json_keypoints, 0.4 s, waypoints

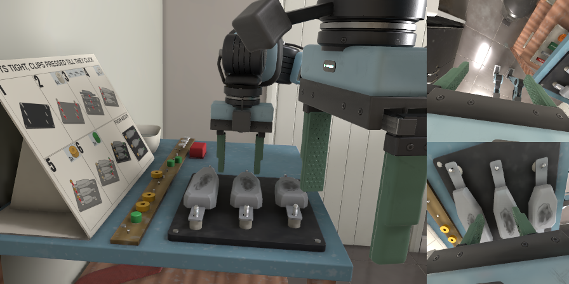R 478 -209 75, 0 0 -100, -97 24 0, 57. L 492 208 182, 0 0 -100, 0 -100 0, 110. Base. Camera 640 464 303, -16 -95 -25, -99 15 3
{"right": {"points": [477.4, -208.9, 195.0, 514.7, -218.0, 75.0, 440.4, -199.6, 75.0]}, "left": {"points": [492.4, 207.7, 302.2, 492.5, 142.6, 182.3, 492.3, 272.6, 182.1]}, "base": [0.0, 0.0, 0.000]}

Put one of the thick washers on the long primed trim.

{"right": {"points": [507.7, -352.0, 197.2, 532.5, -358.1, 77.2, 483.1, -345.8, 77.2]}, "left": {"points": [492.6, 207.0, 302.1, 492.6, 141.9, 182.1, 492.4, 271.9, 182.1]}, "base": [0.0, -0.1, 0.000]}
